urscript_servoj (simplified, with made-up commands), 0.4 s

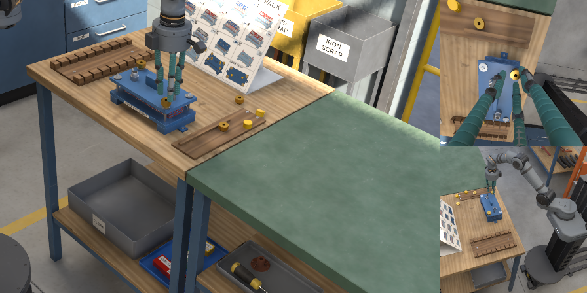R joints 34 20 45 75 -19 68 145, 456 -453 987, 0 -2 -100, -60 -80 1, 35. Torso joints 818. Base. Camera -559 -1476 1812, 64 52 -57, 68 -73 10
servoj([0.5871, 0.3492, 0.7937, 1.3174, -0.3391, 1.1919, 2.5315])
rq_move(184)
set_torso([0.818])
set_base([0.000, 0.000, 0.0000])

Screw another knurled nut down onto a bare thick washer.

servoj([0.6440, 0.2067, 0.9606, 1.0425, -0.4102, 1.1713, 2.2207])
rq_move(172)
